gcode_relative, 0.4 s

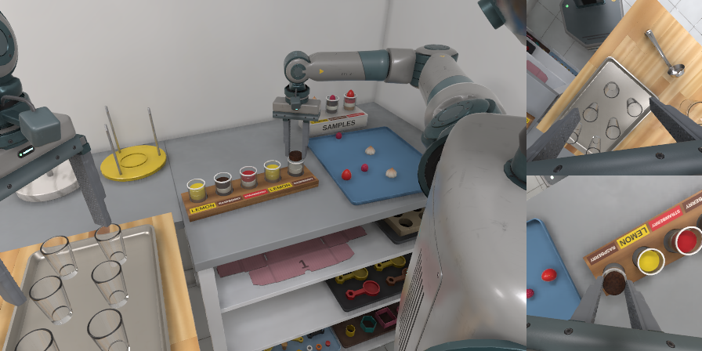R 451 -579 96, 0 0 -100, 99 11 0, 39. L 551 112 315, 0 0 -100, 0 100 0, 128. Base. Camera 182 308 637, 33 -76 -56, -93 -37 -4

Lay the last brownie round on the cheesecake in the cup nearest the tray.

T1 G91 G1 X-0.1 Y-0.1 Z-5.5 A0.0 B0.0 C0.0 S39.3
